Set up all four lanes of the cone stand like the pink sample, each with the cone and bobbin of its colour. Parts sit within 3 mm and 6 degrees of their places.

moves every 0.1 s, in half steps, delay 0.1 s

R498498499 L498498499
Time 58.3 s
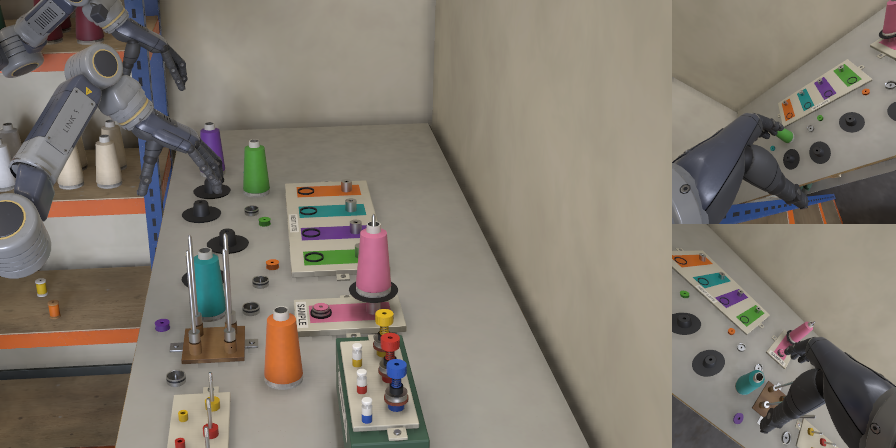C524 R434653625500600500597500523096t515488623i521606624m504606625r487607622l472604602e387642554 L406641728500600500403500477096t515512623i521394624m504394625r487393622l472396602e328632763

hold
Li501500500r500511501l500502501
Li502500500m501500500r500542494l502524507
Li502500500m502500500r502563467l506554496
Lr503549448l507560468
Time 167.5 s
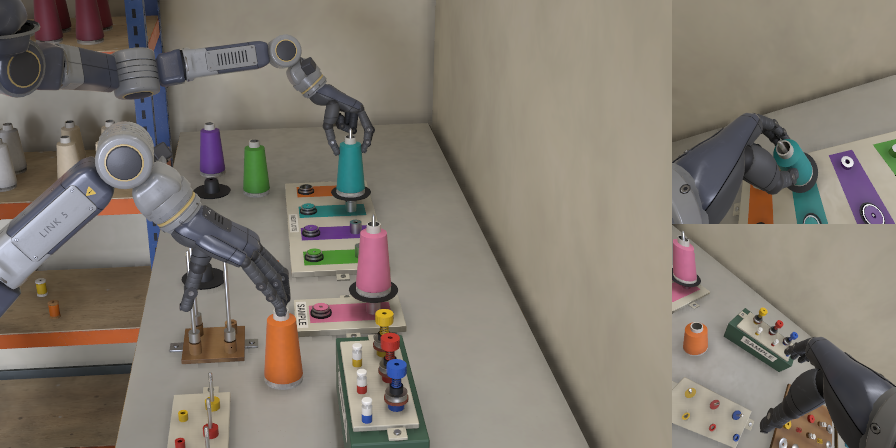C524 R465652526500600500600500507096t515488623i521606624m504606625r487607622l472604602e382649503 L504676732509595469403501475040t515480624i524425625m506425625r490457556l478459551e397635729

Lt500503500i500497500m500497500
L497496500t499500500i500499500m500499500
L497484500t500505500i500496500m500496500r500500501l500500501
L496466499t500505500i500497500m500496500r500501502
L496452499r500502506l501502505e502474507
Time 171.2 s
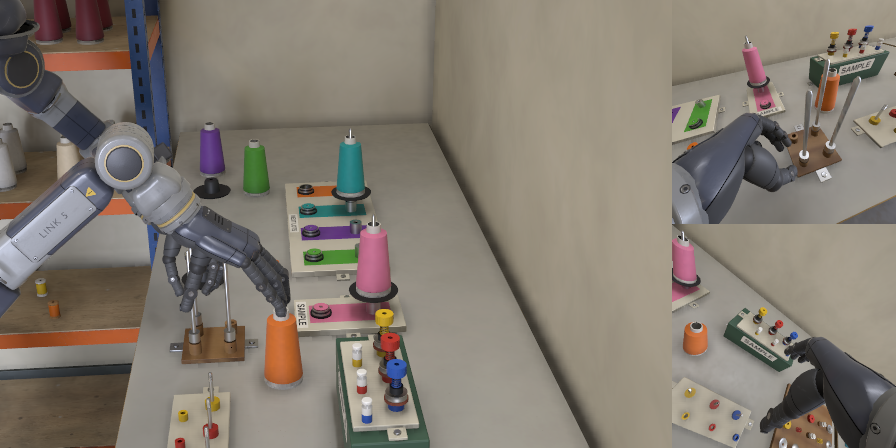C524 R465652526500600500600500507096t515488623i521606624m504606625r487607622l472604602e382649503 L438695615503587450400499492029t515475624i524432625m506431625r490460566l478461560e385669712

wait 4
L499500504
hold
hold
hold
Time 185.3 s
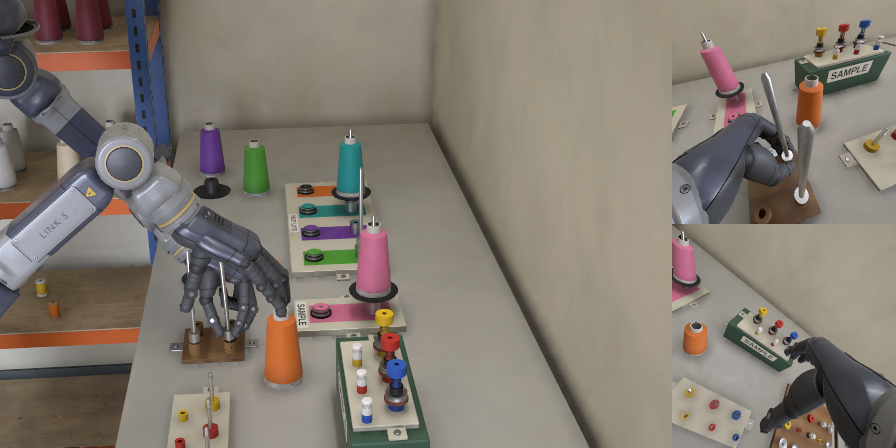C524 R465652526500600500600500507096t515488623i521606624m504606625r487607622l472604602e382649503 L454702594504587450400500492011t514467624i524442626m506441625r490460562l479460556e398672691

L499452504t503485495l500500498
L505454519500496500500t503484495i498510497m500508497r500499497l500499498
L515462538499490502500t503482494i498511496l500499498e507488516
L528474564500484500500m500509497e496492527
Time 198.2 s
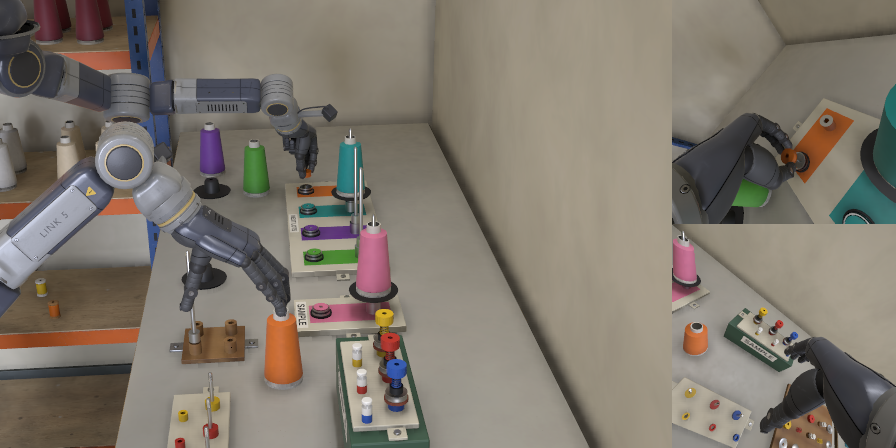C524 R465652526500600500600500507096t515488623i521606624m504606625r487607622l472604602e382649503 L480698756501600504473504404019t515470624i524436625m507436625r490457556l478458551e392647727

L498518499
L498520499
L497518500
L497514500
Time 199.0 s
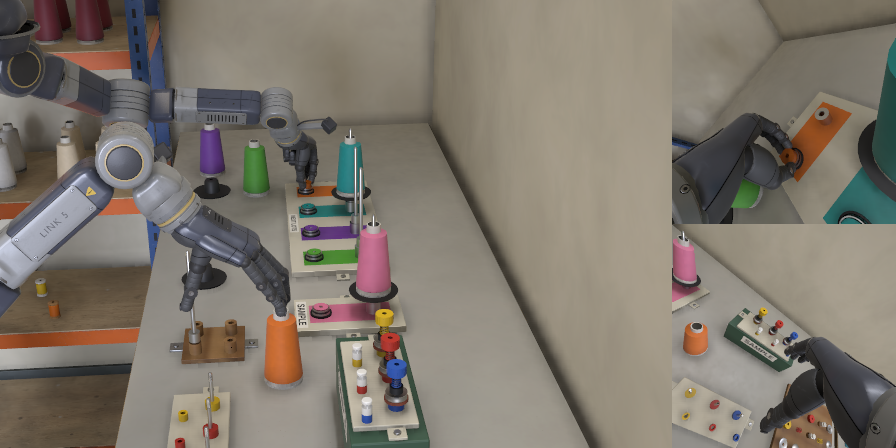C524 R465652526500600500600500507096t515488623i521606624m504606625r487607622l472604602e382649503 L480704756501600504473504404019t515470624i524436625m507436625r490457556l478458551e392650725

hold
Lt500495499i500503499m500502499
L498500499t500499500i500501500m500501500
Lt500501500i500498500m500498500
Lt500503500i500497500m500497500
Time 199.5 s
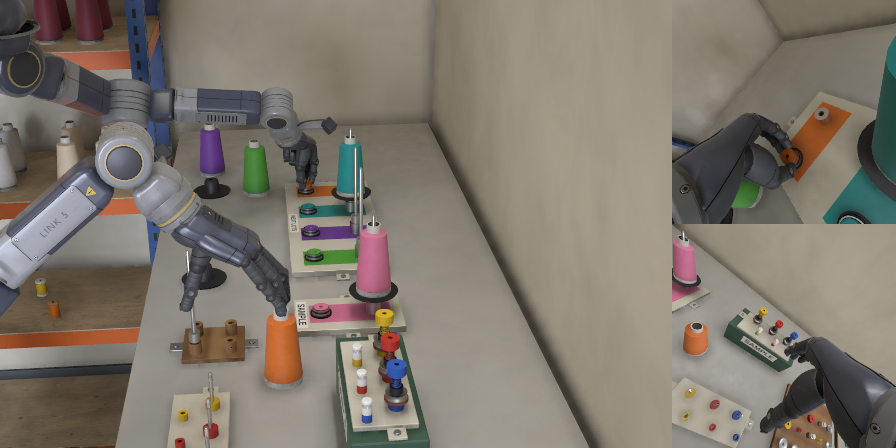C524 R465652526500600500600500507096t515488623i521606624m504606625r487607622l472604602e382649503 L480704756501600504473504404021t515471624i524436626m507436625r490457556l478458551e392650725

Lt500503500i500496500m500496500
L497496500t500499500i500501500m500501500
L497484500t500504500i500496500m500496500r500500503l500502504
L495470496501498498500r500501504l500501503
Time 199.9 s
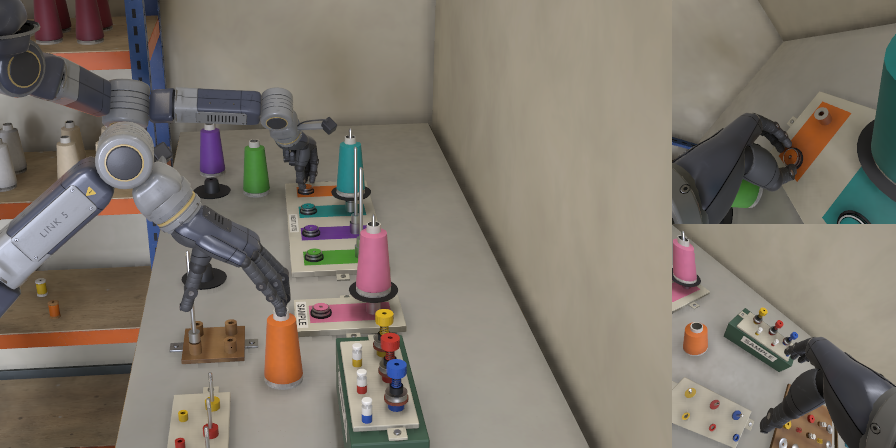C524 R465652526500600500600500507096t515488623i521606624m504606625r487607622l472604602e382649503 L480704756501600504473504404025t515473624i524433626m507434625r490457556l478458551e392650725

L485462483501496496500r500502507l501502506
L475460464499494492500t500504500i500497500m500497500
L461468443496492486500t500505500i500496500m500496500r500499503l500500503e462518513
L449474426497488482500r500500502l500500502
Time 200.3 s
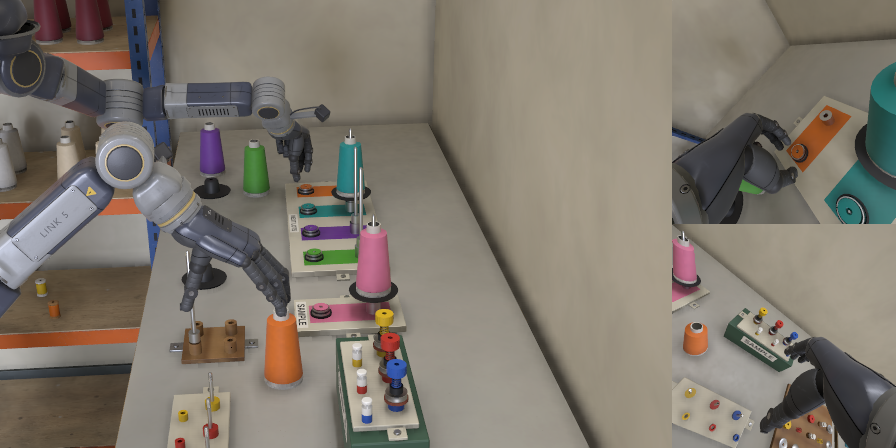C524 R465652526500600500600500507096t515488623i521606624m504606625r487607622l472604602e382649503 L476696750507600504477506403035t515478624i524428625m507428625r490459563l479461557e388651727

L443480415495486481500
L442484412494486479500
L442488412496486479500r500501501l501500501e461542481
L442492412496486479500e464540478
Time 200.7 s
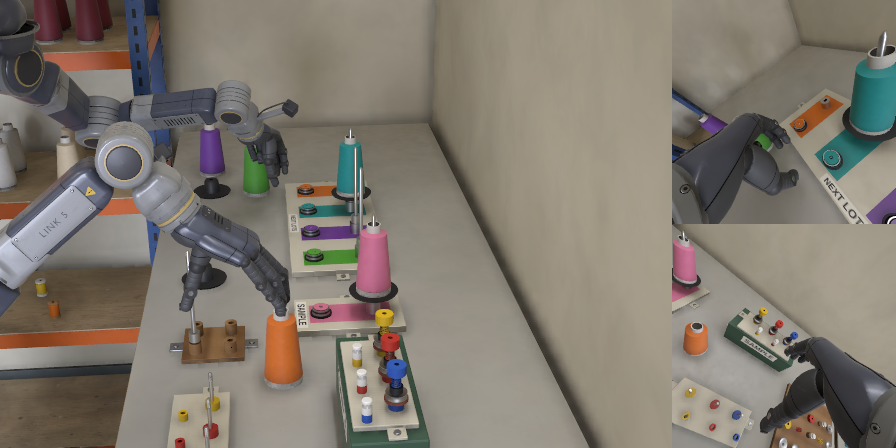C524 R465652526500600500600500507096t515488623i521606624m504606625r487607622l472604602e382649503 L465691732522597503488505401041t515481624i524425626m507426625r490459565l478461559e377660726

L441500411495488481500e464546468
L441506411495488481500r500500501e466548460
L441510411495486478500e468546456
L442512412495486478500e470544455
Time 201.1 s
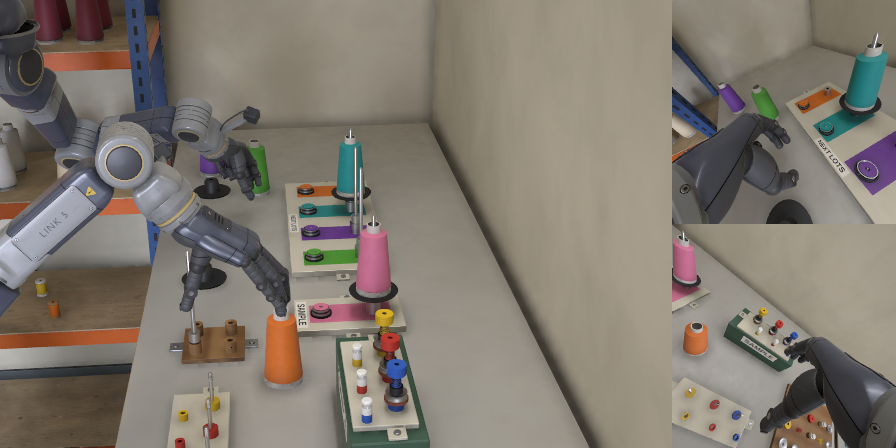C524 R465652526500600500600500507096t515488623i521606624m504606625r487607622l472604602e382649503 L453691712538593503499504400041t515481624i524425626m507426625r490460566l479461560e369669720

L449510423495488483500e476536457
L458508435496490486500e482526462
L473506457498494490500
L487504482
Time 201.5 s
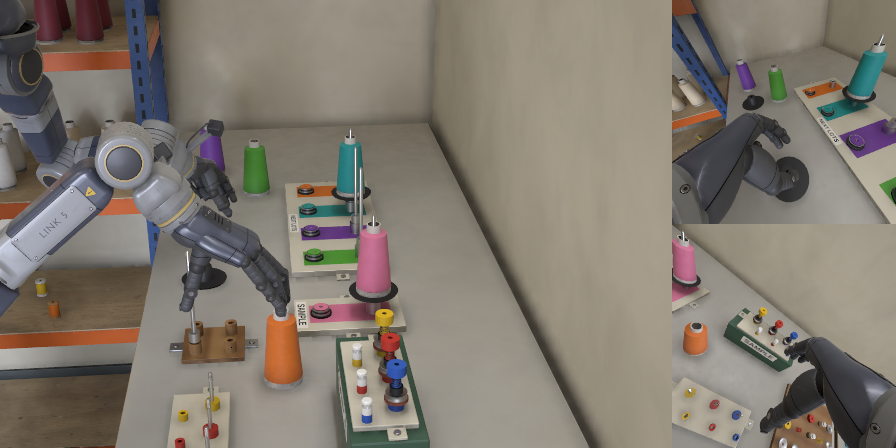C524 R465652526500600500600500507096t515488623i521606624m504606625r487607622l472604602e382649503 L443693696549587504507500400041t515481624i524425626m507426625r490460566l479461560e363677711

L494502495
L497500500500500500500
hold
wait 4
L497502503
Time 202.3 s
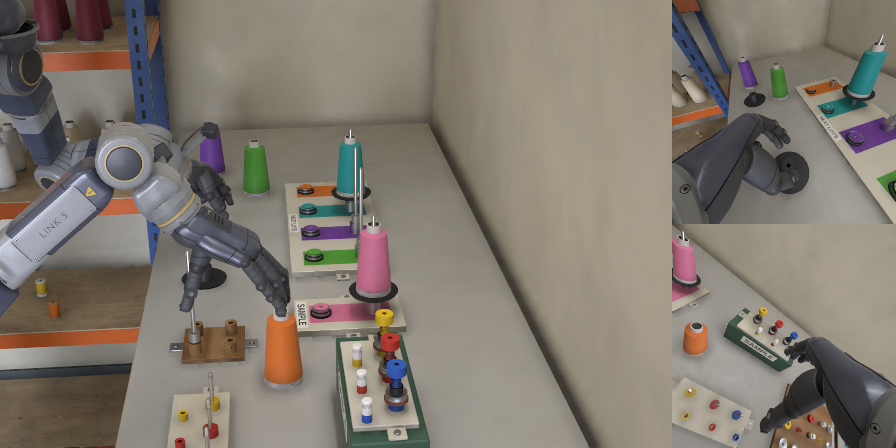C524 R465652526500600500600500507096t515488623i521606624m504606625r487607622l472604602e382649503 L442693695550586504508501400041t515481624i524425625m507426625r490460566l479461560e362678709

hold
L497500503
hold
hold
L497510500
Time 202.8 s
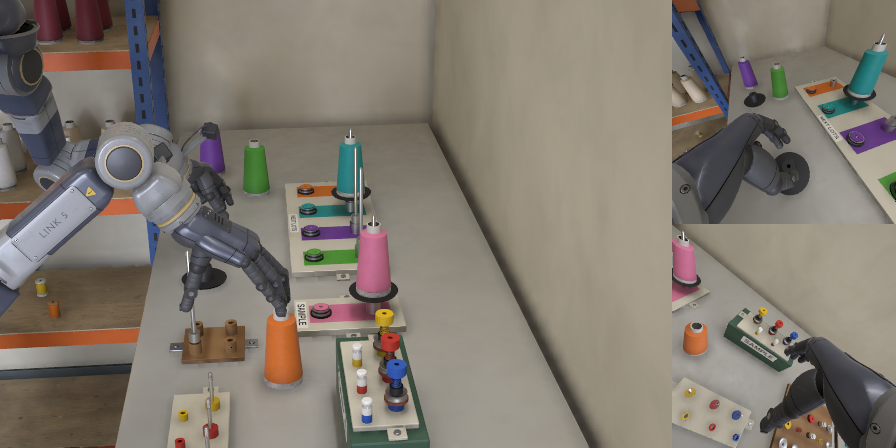C524 R465652526500600500600500507096t515488623i521606624m504606625r487607622l472604602e382649503 L442693695550587505508501400041t515481624i524425625m507426625r490460566l479461560e362678709

L497524500
L497536503
L497542503
L496540502
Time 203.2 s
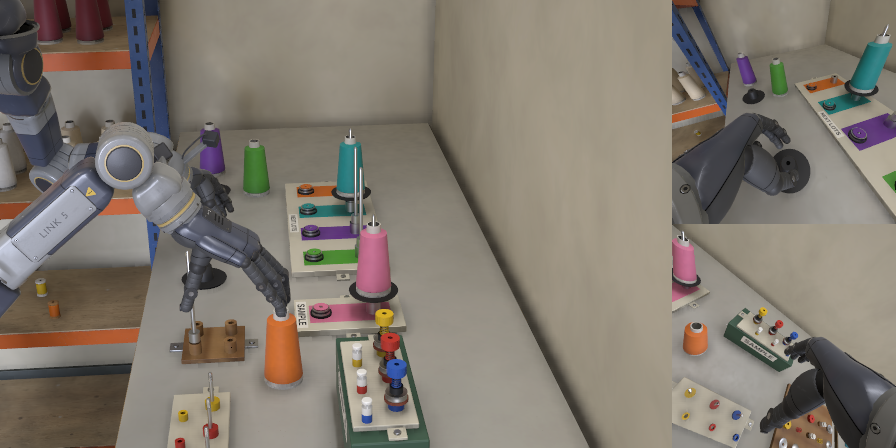C524 R465652526500600500600500507096t515488623i521606624m504606625r487607622l472604602e382649503 L442698695550587505508501400041t515481624i524425625m507426625r490460566l479461560e359679709

L497536500497500500500e490498502
L499528502
L499520502t500496500i500505500m500504500
L497510500t500489500i500511500m500511500
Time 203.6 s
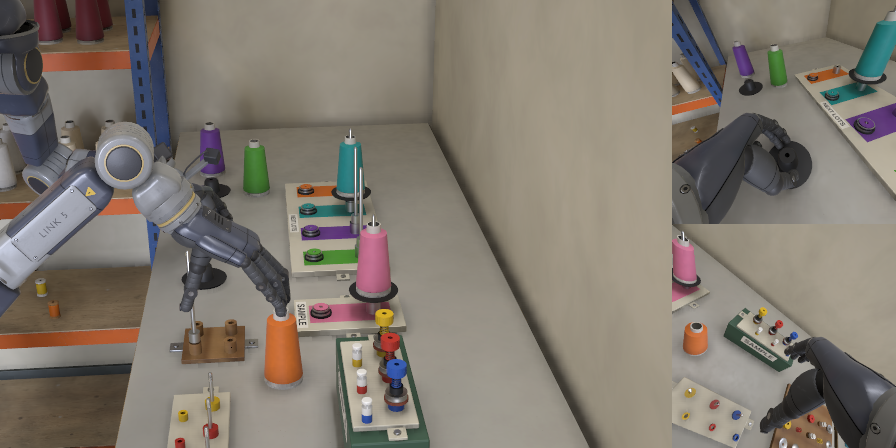C524 R465652526500600500600500507096t515488623i521606624m504606625r487607622l472604602e382649503 L442706695550587504508500400041t515481624i524425626m507426625r490460566l479461560e356679709

L497504500t500499500i500501500m500501500
Lt501492499i499504499m499504499r500500498l500500499
Lt502484496i499507498m499506497r500500497l500500497
Lt502479494i499511497m499510496r500500497
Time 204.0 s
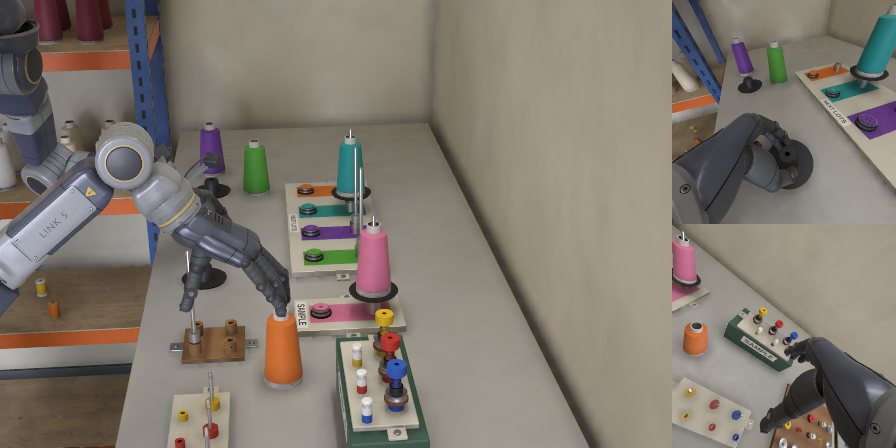C524 R465652526500600500600500507096t515488623i521606624m504606625r487607622l472604602e382649503 L442708695550587504508500400030t515476624i524431625m507431625r490460566l479461559e356679709

Lr500500497l501500497
Lt501485496i499509498m500508498r500500497
Lt501488498i499507499m500507499r500500497l501499498
L497496500t501488497r500500497l500500498
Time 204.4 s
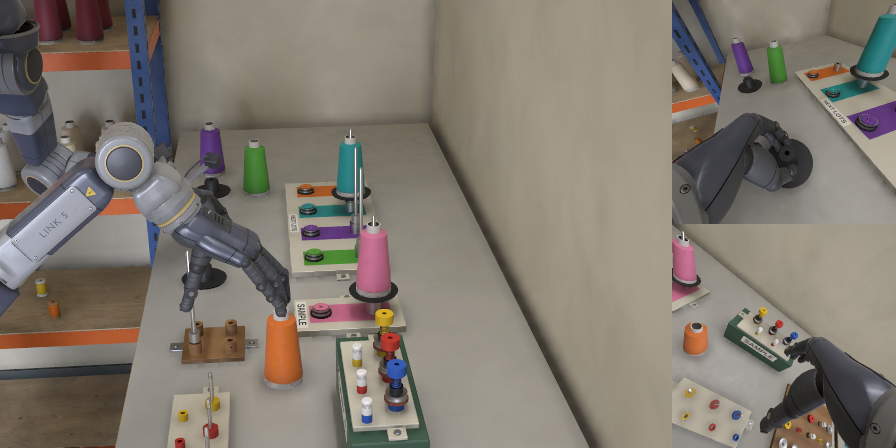C524 R465652526500600500600500507096t515488623i521606624m504606625r487607622l472604602e382649503 L442708695550587504508500400026t515473624i524433625m506432625r490460561l479461555e356679709

L499488502m500506498l500500498
L500478503r500499497l500500498
L507462503500504500500
L522446505500510500500
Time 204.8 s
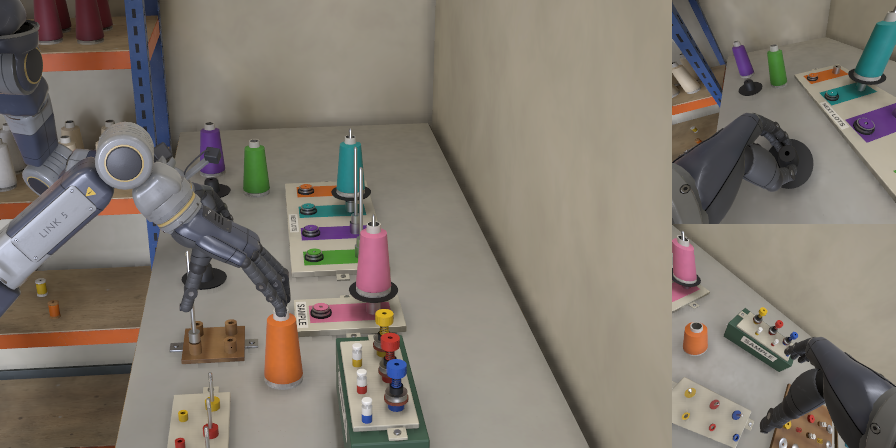C524 R465652526500600500600500507096t515488623i521606624m504606625r487607622l472604602e382649503 L442704696550587503508499400026t515473624i524433625m506433625r491460558l479460553e356679709

L541436510502516501500r499499499l500499499e545484521
L556432514502522501500t501486496e556472532
L563428515500526500500t501484495i498508497m500508497r499499499l500499499e558464537
L566426514500528500500t501482495i498509497m500509497r500499499l500499499e557458538
